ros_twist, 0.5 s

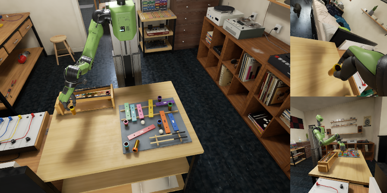R 609 -413 217, -4 -2 -100, 73 -69 -2, 14, tips 15 27 124, 15 66 125, 7 45 63, -10 43 56. Base. Camera 1440 -84 981, -73 12 -68, 19 98 -3

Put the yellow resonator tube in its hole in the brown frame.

twist: {linear: {x: 0.002, y: 0.002, z: 0.001}, angular: {x: 0.00, y: 0.00, z: 0.00}}
gripper: {position: 0.000}
thumb: {thumb_x: 0.000, thumb_y: 0.000, thumb_z: 0.000}
index: {index_x: 0.000, index_y: 0.000, index_z: 0.000}
middle: {middle_x: 0.000, middle_y: 0.000, middle_z: 0.000}
ring: {ring_x: 0.000, ring_y: 0.000, ring_z: 0.000}
cmd_vel: {linear: {x: 0.000, y: 0.000}, angular: {z: -0.030}}
